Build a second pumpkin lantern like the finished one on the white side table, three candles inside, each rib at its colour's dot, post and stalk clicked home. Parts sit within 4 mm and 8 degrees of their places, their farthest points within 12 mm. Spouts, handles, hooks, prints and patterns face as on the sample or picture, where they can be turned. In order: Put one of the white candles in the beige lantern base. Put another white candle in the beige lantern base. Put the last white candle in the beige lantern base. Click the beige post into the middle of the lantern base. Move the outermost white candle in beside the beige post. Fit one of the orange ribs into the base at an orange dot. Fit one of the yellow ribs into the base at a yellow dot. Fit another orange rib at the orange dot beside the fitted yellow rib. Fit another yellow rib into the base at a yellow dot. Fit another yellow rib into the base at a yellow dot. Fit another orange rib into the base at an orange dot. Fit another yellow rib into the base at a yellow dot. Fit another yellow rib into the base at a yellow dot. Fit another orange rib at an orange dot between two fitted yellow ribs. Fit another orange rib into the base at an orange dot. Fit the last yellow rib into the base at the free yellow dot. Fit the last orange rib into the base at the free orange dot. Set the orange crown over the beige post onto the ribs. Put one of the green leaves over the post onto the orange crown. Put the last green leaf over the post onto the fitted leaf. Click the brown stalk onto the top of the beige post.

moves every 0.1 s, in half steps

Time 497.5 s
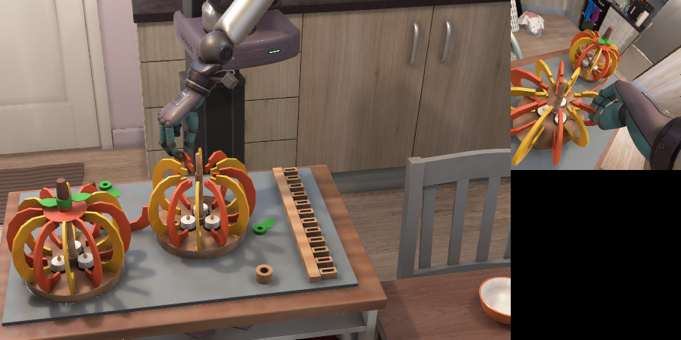C534 R462729602507599488415500448002t516540624i521557624m504557627r490540566l478539559e532622670

Ri499495498
Rt500511496m500495497
hold
R498500501
R497500500
hold
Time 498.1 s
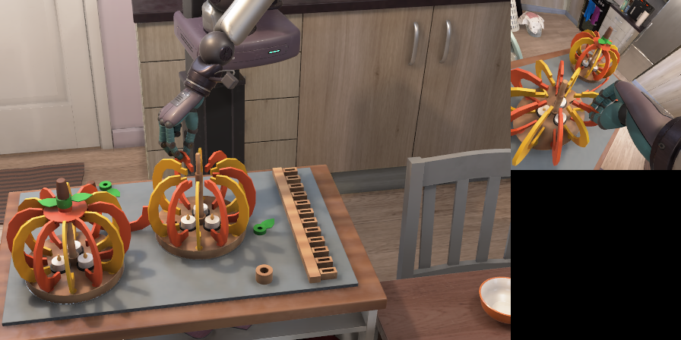C534 R462729602507599488415500448002t515541624i521557624m503557626r490540566l478539559e532622670

R496500501
hold
hold
hold
Rt499502499i500496498m501498499
Rt500501500i500499500m500499500
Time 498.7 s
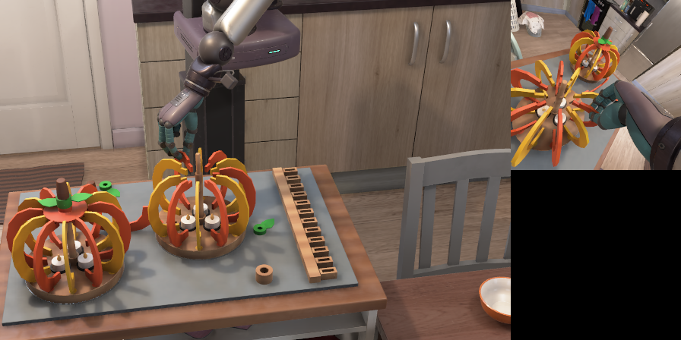C534 R461729602507599488415500448003t515540624i521557624m503557626r490540566l478539559e531622669

Rt500499500i500501500m500501500
Rt500498500i500504501m499504500
Rt500496500i499506500m499505500
Rt500492500i501508501m501506500
Ri502504501m502503500
Ri503500500
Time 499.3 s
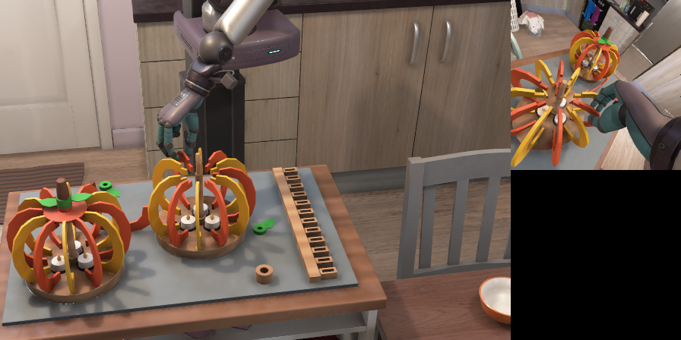C534 R461729602507599488415500448017t515532624i522565625m503563626r490540566l478539559e531622669

R498494501i502498500m502500499
R498472501m502500499
R497448500500496500500
R488430494501486502500
R478428487503474500500
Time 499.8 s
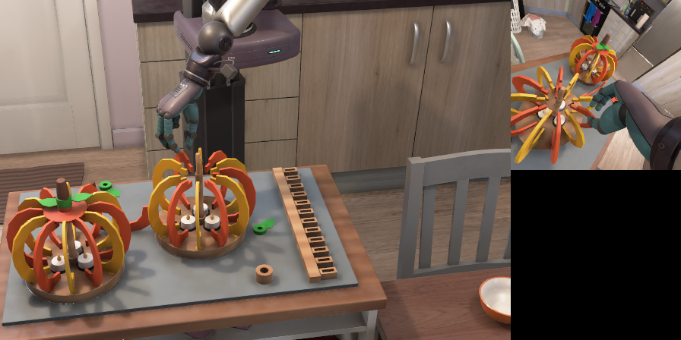C534 R461721602507599488416500445018t515531624i524563625m506563625r490540566l478539559e533620673

R467448480503466500500e412434509
R465474477503460500500
R463496475501458502500
R465508477501458502500
R465516477501456502500
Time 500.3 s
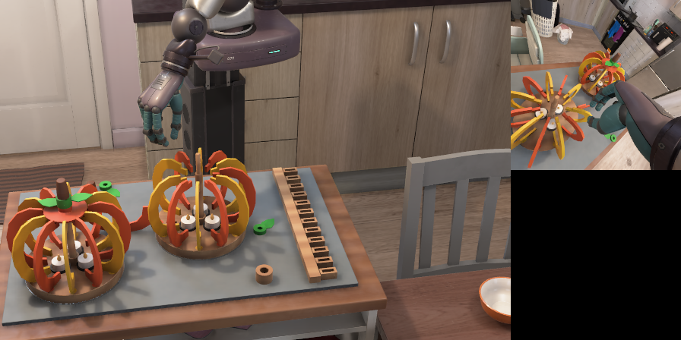C534 R454716596509599493436501423018t515531624i524563625m506563625r490540566l478539559e507606673

R466522475501456502500
R466528475500456503500
R466534475500456503500e385510477
R465542477500456503500e403524468
R468550477500456503500e419536459
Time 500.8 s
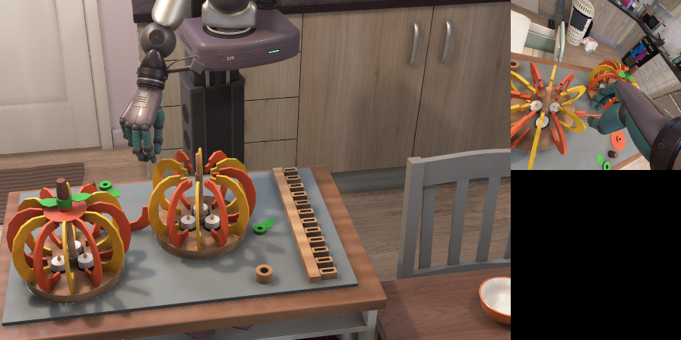C534 R446723591509600497466501406018t515531624i524563625m506563625r490540566l478539559e478606669

R468560477500458503500e425544454
R468568477500458503500
R469582479500460503500
R471592482500462503500
R480588487498474501500
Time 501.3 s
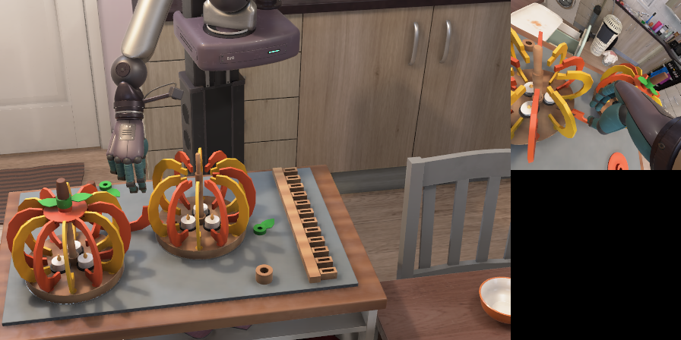C534 R439740585507600501498501400018t515531624i524563625m506563625r490540566l478539559e462618657

R488572494498484501500
R497542500
R500518503
hold
hold
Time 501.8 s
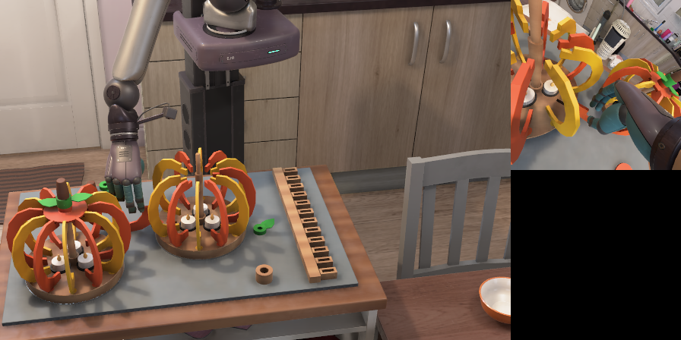C534 R438750584507600500505500400018t515531624i524563625m506563625r490540566l478539559e457626653

hold
hold
hold
R502496503
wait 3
R501516502
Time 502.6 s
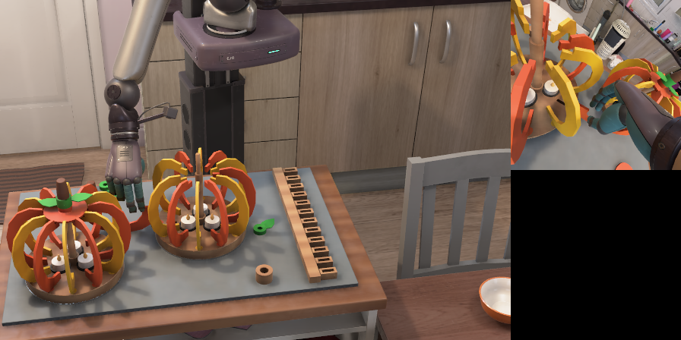C534 R438750584506600500505500400018t515531624i524563625m506563625r490540566l478539559e457625653

R501532502
R501544502
R501542502500500500500
R503538500
R503532500
